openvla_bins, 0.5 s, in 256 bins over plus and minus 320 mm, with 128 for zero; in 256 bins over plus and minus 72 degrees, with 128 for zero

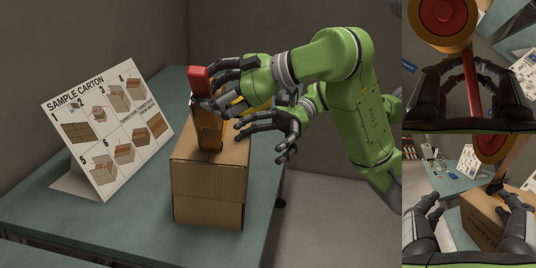R 134 19 894, -75 47 -47, -65 -39 65, 109, tips 18 -63 147, 18 62 147, -18 63 147, -18 -62 147. L 7 -74 727, -81 19 55, -14 86 -49, 15, tips 19 14 145, 18 -17 144, -18 -13 144, -18 18 147. Base. Camera 651, -1 -88 -47

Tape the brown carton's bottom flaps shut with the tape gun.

128 128 128 128 128 128 221 128 128 128 128 128 128 128 128 128 128 128 128 125 142 116 138 129 126 0 128 128 128 128 128 128 128 128 128 128 128 128 128 128 128
